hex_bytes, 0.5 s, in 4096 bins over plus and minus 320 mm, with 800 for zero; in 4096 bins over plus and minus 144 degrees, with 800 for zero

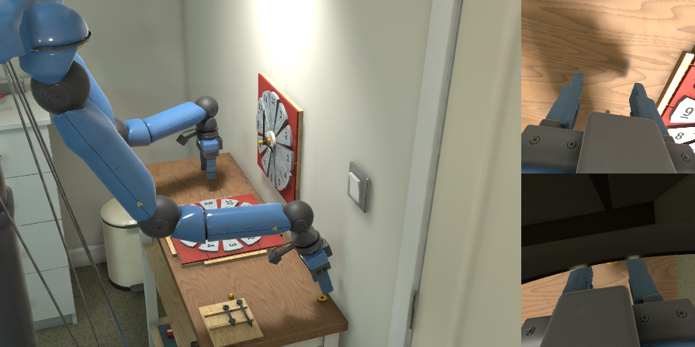R 166 1050 1380, 32 94 12, 34 0 -94, 44. L -159 1044 1956, 0 100 0, 33 0 -94, 59. Base. Camera 1106, 0 47 88, 100 -1 0

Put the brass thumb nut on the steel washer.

7F280B82D7FE8028078908008008008008008005E2800800800
